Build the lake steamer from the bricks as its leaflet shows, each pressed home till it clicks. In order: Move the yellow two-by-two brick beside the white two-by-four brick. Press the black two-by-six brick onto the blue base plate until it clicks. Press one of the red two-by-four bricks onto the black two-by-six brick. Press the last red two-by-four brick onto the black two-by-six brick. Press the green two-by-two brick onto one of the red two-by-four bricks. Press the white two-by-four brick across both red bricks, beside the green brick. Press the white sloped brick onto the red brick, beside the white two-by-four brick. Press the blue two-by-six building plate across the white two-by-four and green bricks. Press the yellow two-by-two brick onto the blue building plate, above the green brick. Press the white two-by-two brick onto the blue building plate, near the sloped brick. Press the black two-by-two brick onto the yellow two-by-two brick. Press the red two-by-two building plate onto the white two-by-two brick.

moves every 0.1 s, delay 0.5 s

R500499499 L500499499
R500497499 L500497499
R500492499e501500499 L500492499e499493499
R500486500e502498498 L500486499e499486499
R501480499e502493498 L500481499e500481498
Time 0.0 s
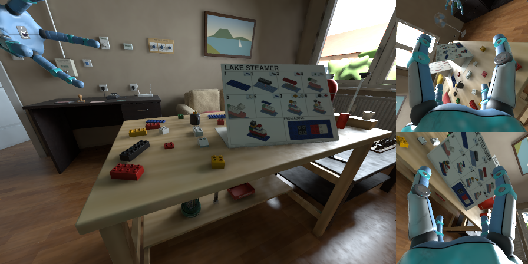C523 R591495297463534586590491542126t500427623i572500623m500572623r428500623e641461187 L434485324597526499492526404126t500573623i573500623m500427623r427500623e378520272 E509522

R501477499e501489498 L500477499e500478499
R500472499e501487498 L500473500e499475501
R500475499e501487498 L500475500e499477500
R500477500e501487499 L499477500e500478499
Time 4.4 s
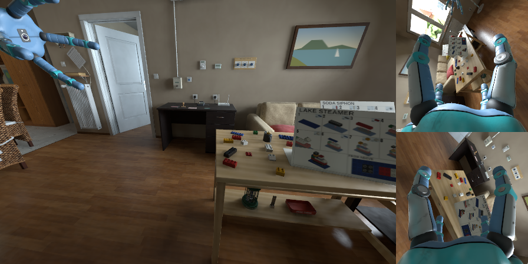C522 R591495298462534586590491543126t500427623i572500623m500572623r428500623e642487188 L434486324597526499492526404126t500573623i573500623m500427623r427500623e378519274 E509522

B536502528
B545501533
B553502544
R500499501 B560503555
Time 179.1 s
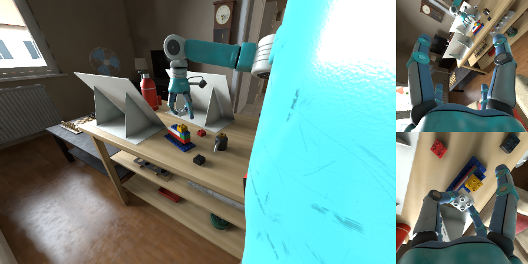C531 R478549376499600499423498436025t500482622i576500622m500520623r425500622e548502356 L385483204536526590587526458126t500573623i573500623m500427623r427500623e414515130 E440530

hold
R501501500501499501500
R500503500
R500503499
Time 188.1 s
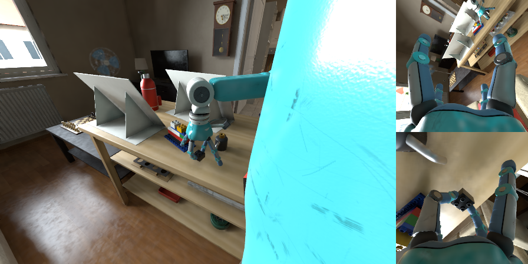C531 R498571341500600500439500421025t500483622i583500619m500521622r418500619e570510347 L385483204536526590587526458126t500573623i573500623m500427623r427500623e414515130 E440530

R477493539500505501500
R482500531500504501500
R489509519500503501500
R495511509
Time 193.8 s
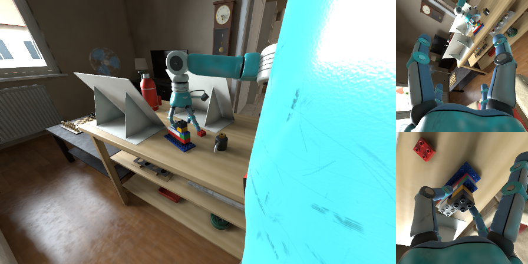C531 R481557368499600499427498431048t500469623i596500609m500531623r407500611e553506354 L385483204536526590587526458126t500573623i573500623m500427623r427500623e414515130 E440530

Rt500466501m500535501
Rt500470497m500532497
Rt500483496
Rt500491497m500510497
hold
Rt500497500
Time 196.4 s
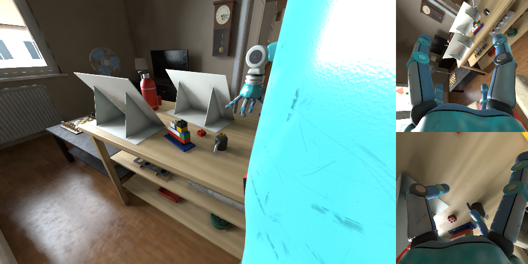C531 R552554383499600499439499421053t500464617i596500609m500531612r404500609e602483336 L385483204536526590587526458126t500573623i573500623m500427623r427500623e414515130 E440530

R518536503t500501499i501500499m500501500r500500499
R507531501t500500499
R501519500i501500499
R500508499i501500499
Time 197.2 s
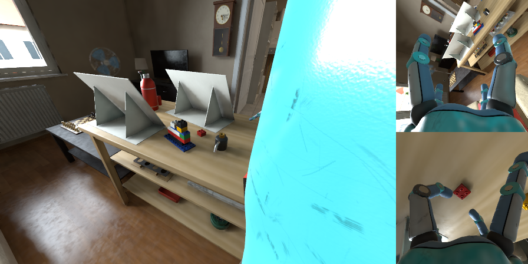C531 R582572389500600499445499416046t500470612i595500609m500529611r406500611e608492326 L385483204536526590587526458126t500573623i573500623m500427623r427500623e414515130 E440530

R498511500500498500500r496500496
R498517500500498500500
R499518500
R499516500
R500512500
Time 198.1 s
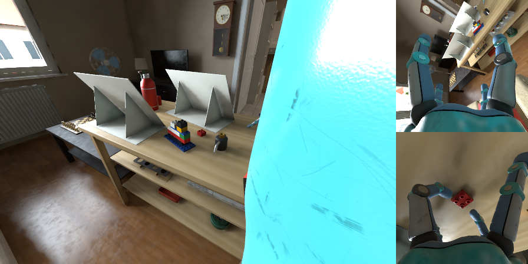C531 R581581389500600499447499415047t500469611i595500610m500530611r408500612e606497327 L385483204536526590587526458126t500573623i573500623m500427623r427500623e414515130 E440530

Rr495500495
Rr497500497
R500500499t500507500m500493500
Rt500511500m500488500
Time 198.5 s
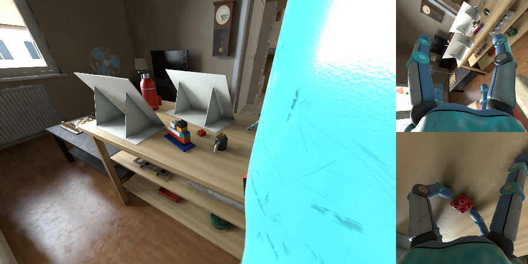C531 R581584389500600500447500415047t500470611i595500610m500530611r408500612e604500328 L385483204536526590587526458126t500573623i573500623m500427623r427500623e414515130 E440530

hold
R501500500t500504499m500494499
Rt500508495i499500500m500489493r499500499
Rt500514491i497500503m500481486r501500501
Rt500516489i494500505m500478483r504500503
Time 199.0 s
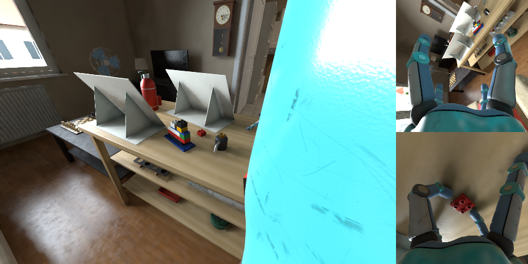C531 R581584389500600500448500415045t500470611i595500610m500529611r407500611e604500328 L385483204536526590587526458126t500573623i573500623m500427623r427500623e414515130 E440530

Ri494500505m500479484r506500504
Rt500516489i494500505m500477484r507500505
Ri494500505r505500504
Rr505500504
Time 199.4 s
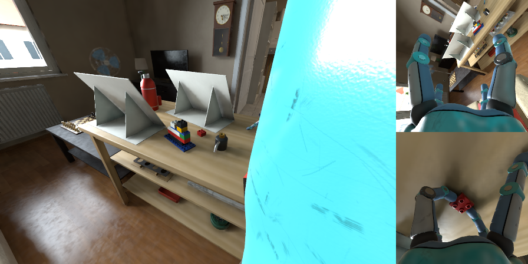C531 R581584389500600500448500415027t500480610i594500611m500520610r407500611e604500327 L385483204536526590587526458126t500573623i573500623m500427623r427500623e414515130 E440530

Ri507500494m500477483r493500494
Ri510500490
Ri512500489r495500495
Ri506500494r495500495
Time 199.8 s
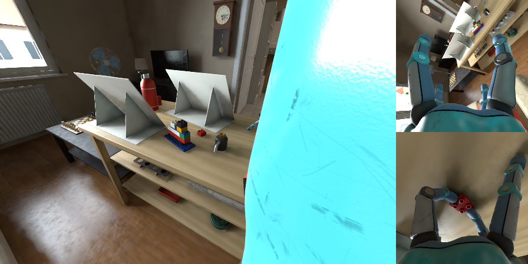C531 R581584389500600500448500415026t500480611i591500613m500520610r409500613e604500327 L385483204536526590587526458126t500573623i573500623m500427623r427500623e414515130 E440530

Ri501500499r498500497
Rr498500498
Ri498500502
hold
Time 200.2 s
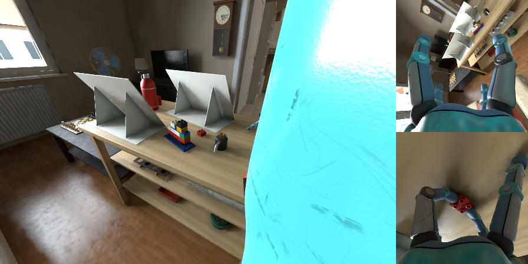C531 R581584389500600500448500415026t500481611i594500610m500520610r405500610e604500327 L385483204536526590587526458126t500573623i573500623m500427623r427500623e414515130 E440530

hold
hold
R489492498500502500500
R478482495500503500500
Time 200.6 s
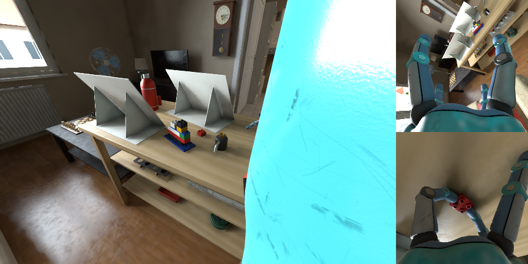C531 R581584389500600500448500415026t500480611i596500609m500520610r401500606e604500327 L385483204536526590587526458126t500573623i573500623m500427623r427500623e414515130 E440530

R476467496500503500500
R479455496500502500500
R479451496500502501500
R476454496500503501500
R467464497499503501500
R458475497499503501500
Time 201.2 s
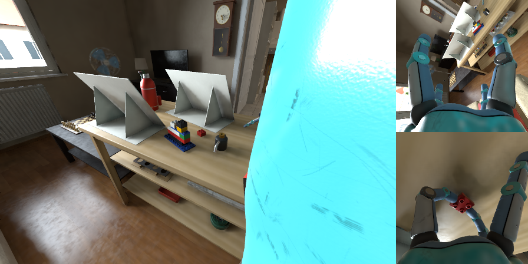C531 R575579387500600500445500416026t500480611i596500609m500520610r401500606e606496328 L385483204536526590587526458126t500573623i573500623m500427623r427500623e414515130 E440530

R450487496499503501500
R447496494500502500500
R446499495500502500500
R447499495500503501500
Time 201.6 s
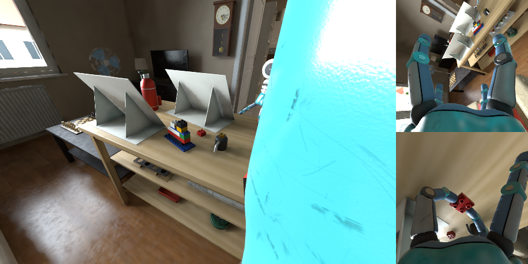C531 R567561386500600500442500418026t500480611i596500609m500520610r401500606e607488329 L385483204536526590587526458126t500573623i573500623m500427623r427500623e414515130 E440530

R447497495500503501500
R447494495500502500500
R447491495500503500500
R446490495500503500500
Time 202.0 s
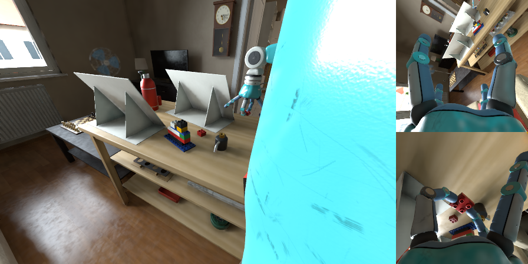C531 R546554384499600500439499421026t500480611i596500609m500520610r401500606e600486337 L385483204536526590587526458126t500573623i573500623m500427623r427500623e414515130 E440530

R447489495501503500500
R447488494501504501500
R447490494501504501500
R447495495500504501500
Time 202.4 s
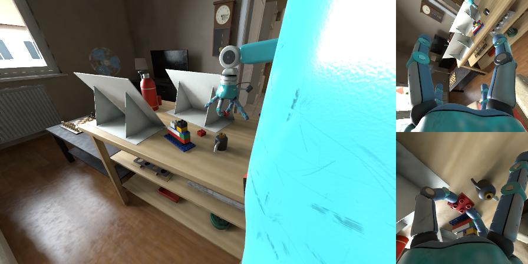C531 R522554382500600500436499423026t500480611i596500609m500520610r401500606e586489347 L385483204536526590587526458126t500573623i573500623m500427623r427500623e414515130 E440530

R451507496500504501500
R459518497500504501500
R471521498500503501500
R482519499500502501500
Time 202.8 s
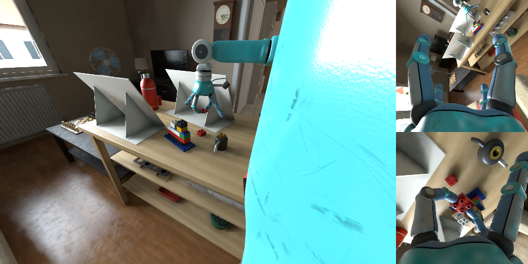C531 R499549379500600501432500427026t500480611i596500609m500520610r401500606e568496354 L385483204536526590587526458126t500573623i573500623m500427623r427500623e414515130 E440530

R492511499
hold
hold
hold
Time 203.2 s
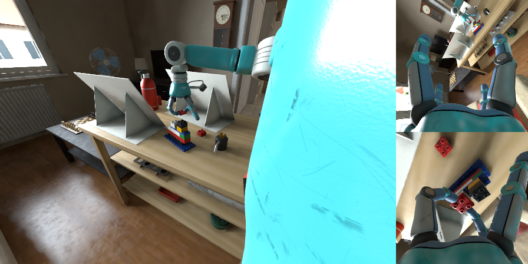C531 R478552377499600501428500431026t500480611i596500609m500520610r401500606e548503356 L385483204536526590587526458126t500573623i573500623m500427623r427500623e414515130 E440530

R501500501
R500502501
R500503500500499499500
R500502499
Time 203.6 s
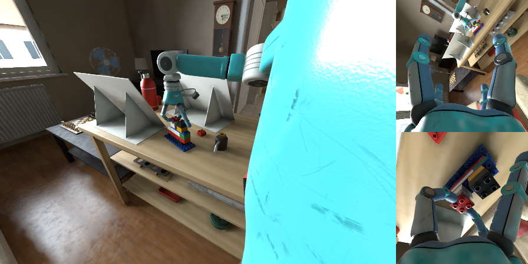C531 R472558377499600500427499432026t500480611i596500609m500520610r401500606e543506355 L385483204536526590587526458126t500573623i573500623m500427623r427500623e414515130 E440530

R501502499500500500500
R501503500
hold
hold
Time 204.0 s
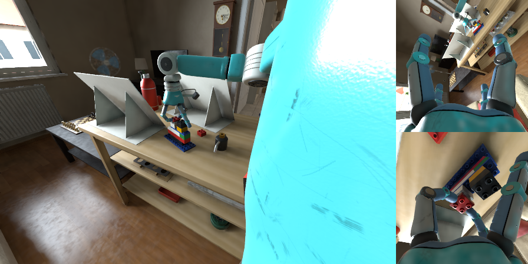C531 R473558377499600501426499432026t500480611i596500609m500520610r401500606e543506354 L385483204536526590587526458126t500573623i573500623m500427623r427500623e414515130 E440530

hold
R499500500
hold
R500500499
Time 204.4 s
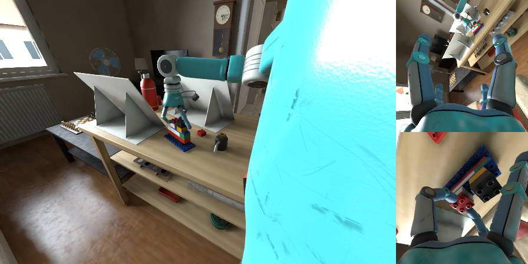C531 R472560377499600501427500432026t500480611i596500609m500520610r401500606e542507354 L385483204536526590587526458126t500573623i573500623m500427623r427500623e414515130 E440530

hold
R502500499
R503500500
R502500501
R500500501
R500502500
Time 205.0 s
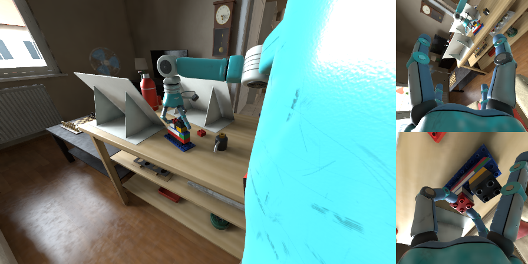C531 R472560377499600501427500432026t500480611i596500609m500520610r401500606e542507354 L385483204536526590587526458126t500573623i573500623m500427623r427500623e414515130 E440530

R500505499
R500508499
R500510499
R500508499
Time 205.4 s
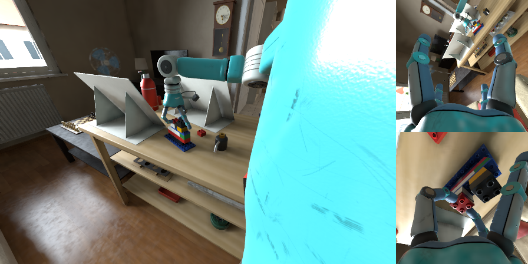C531 R473560377499600501427500432026t500481611i596500609m500520610r401500606e542507354 L385483204536526590587526458126t500573623i573500623m500427623r427500623e414515130 E440530

Rr501500501
R501504499
R501501499
hold
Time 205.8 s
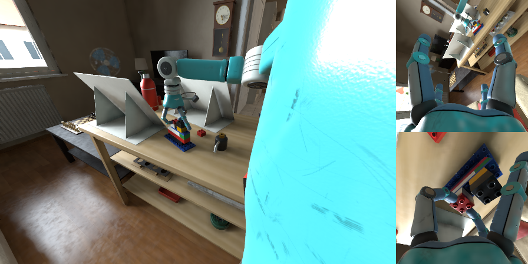C531 R472561378499600501427500432026t500480610i596500609m500520610r401500606e542508354 L385483204536526590587526458126t500573623i573500623m500427623r427500623e414515130 E440530

hold
hold
Rt500508495m500487493
R501501499t500499500m500499500
Rt500498500m500501500
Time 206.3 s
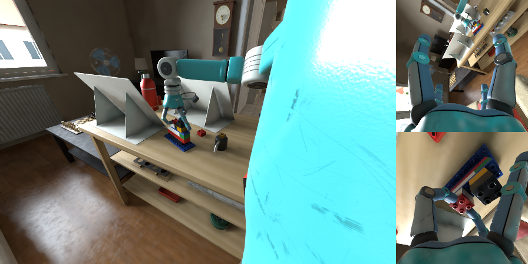C531 R472561377499600501427500432026t500480610i596500609m500520610r402500607e542508354 L385483204536526590587526458126t500573623i573500623m500427623r427500623e414515130 E440530

Rt500497500m500503500
Rt500496500m500504500
Rt500492500m500508500
R500498500t500493501m500508501r501500501
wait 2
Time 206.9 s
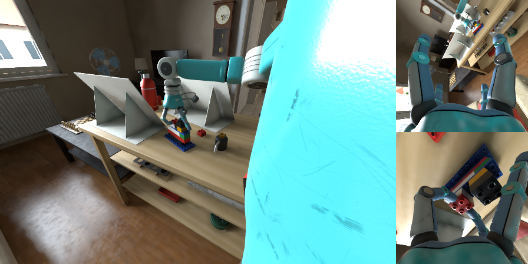C531 R472562377499600500427500432029t500478610i596500609m500521610r402500607e542508354 L385483204536526590587526458126t500573623i573500623m500427623r427500623e414515130 E440530

Rt500499500r501500501
hold
hold
hold
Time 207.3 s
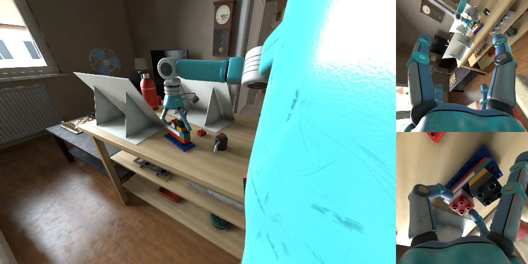C531 R472562377499600500427500432045t500471611i596500609m500529611r403500607e542508354 L385483204536526590587526458126t500573623i573500623m500427623r427500623e414515130 E440530

hold
R501490500
R501482500
R501480501
R502483502
R502489502
R502495501
hold
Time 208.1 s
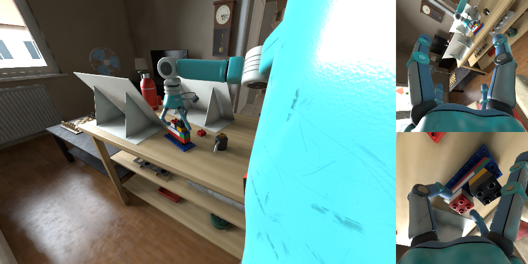C531 R472560377499600501427500432047t500470611i596500609m500530611r404500608e542507354 L385483204536526590587526458126t500573623i573500623m500427623r427500623e414515130 E440530

hold
Rt500504502i504500496m500494502r498500498
Rt500510506m500494503
Rt500507508
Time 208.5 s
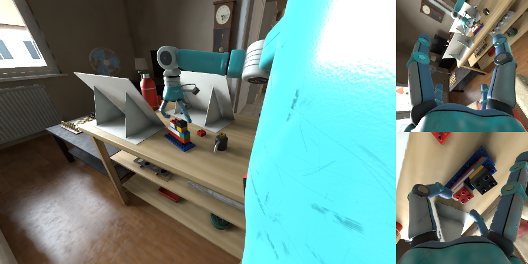C531 R473554378499600501427500432047t500470611i596500609m500530611r404500608e543504355 L385483204536526590587526458126t500573623i573500623m500427623r427500623e414515130 E440530

Rt500508507m500494502
Rt500511503m500494502
Rt500514500m500493502
Rt500516498m500493502
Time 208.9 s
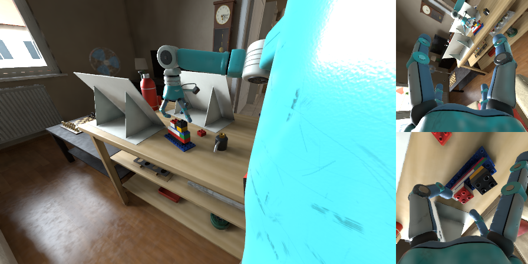C531 R473553378499600501427500432044t500471612i597500608m500528612r403500608e543504356 L385483204536526590587526458126t500573623i573500623m500427623r427500623e414515130 E440530

Rt500515496m500493501
Rt500509498m500493501
Rt500503502m500493501
Rt500497505m500493501
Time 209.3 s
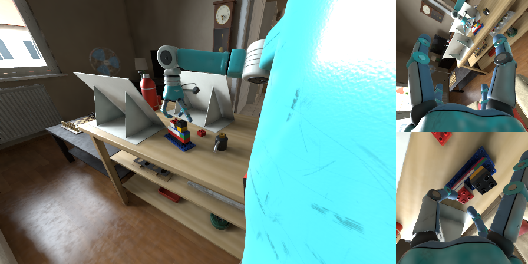C531 R473554378499600501427500432025t500483620i599500606m500522615r402500606e543504356 L385483204536526590587526458126t500573623i573500623m500427623r427500623e414515130 E440530

Rt500496505m500493501
Rm500493500
Rm500493500
R500500500m500493500
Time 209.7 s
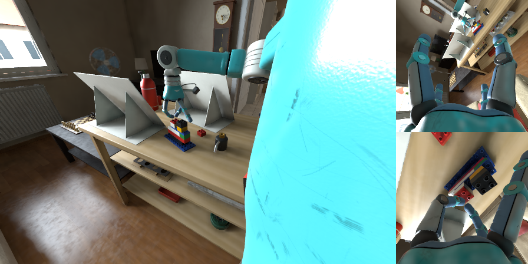C531 R473554378499600501427500432002t500499617i599500606m500515617r402500606e543504356 L385483204536526590587526458126t500573623i573500623m500427623r427500623e414515130 E440530

R500501500
R501501499m500498501
R501502499m500501502
R501504500m500501502
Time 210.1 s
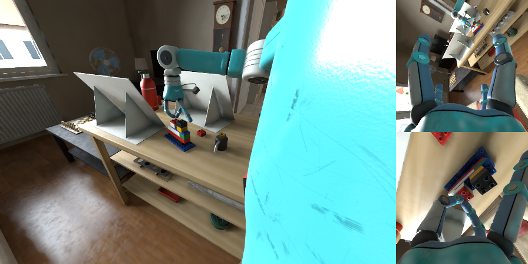C531 R473554378499600501427500432000t500495622i599500606m500507618r402500606e543504356 L385483204536526590587526458126t500573623i573500623m500427623r427500623e414515130 E440530

R500506499m500501502
R499507499
R499508498t500502499
R499510498t500502499
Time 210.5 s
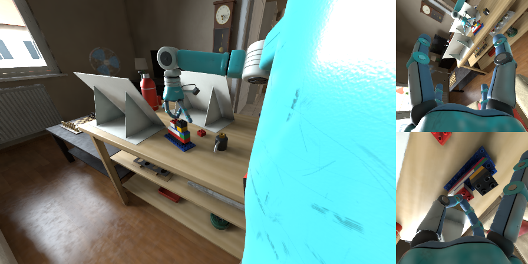C531 R473554378499600501427500432000t500493623i599500606m500504620r402500606e543504355 L385483204536526590587526458126t500573623i573500623m500427623r427500623e414515130 E440530

R499510498t500503499
R499509498
R500504498
R500498499t500503500
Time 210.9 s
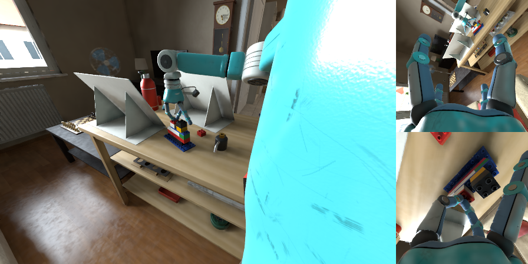C531 R473556378499600501427500432000t500494622i599500606m500505622r402500606e542505355 L385483204536526590587526458126t500573623i573500623m500427623r427500623e414515130 E440530

R500493499t500502500
R500488499
R501484500t500500499
R501483500
R500488500
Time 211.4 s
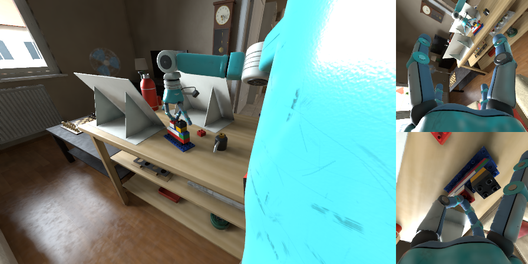C531 R473556378499600501427500432000t500495622i599500606m500506622r402500606e542505355 L385483204536526590587526458126t500573623i573500623m500427623r427500623e414515130 E440530

hold
hold
hold
R501487499t500501492i497500503m500501490r502500502
